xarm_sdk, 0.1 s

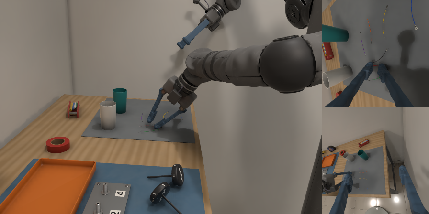R 349 -521 237, 74 7 -67, -16 -95 -28, 124. L 521 -258 21, 45 -35 -83, -65 51 -56, 13. Camera 734 589 403, -25 -90 -35, -97 25 5
right.set_servo_cartesian([349.1, -521.0, 236.8, -157.7, -43.6, -25.1])
right.set_gripper_position(850)
left.set_servo_cartesian([520.6, -257.8, 20.5, -145.7, 0.0, -127.8])
left.set_gripper_position(92)

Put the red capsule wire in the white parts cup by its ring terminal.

right.set_servo_cartesian([348.9, -521.1, 236.8, -157.7, -43.6, -25.2])
left.set_servo_cartesian([510.5, -260.3, 19.7, -147.7, -0.1, -118.8])
left.set_gripper_position(97)
